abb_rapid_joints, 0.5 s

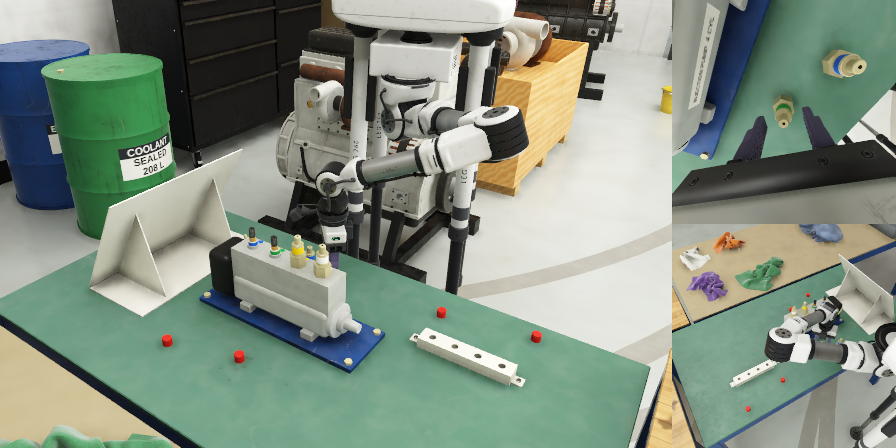R joints -48 104 107 140 94 68 -26, 532 -96 67, -1 0 -100, -91 -42 1, 50. Torso joints 669. Base. Camera 1612 250 809, -83 -26 -48, -30 95 1
MoveAbsJ [-47.9,104.1,107.3,139.8,93.6,68.1,-25.6], vmax, fine, tool0;
g_MoveTo 50.3;
Set_torso [669.1];
Set_base [0.0,0.0,0.0];

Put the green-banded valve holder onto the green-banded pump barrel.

MoveAbsJ [-46.0,100.8,113.4,138.1,100.0,66.4,-26.2], vmax, fine, tool0;
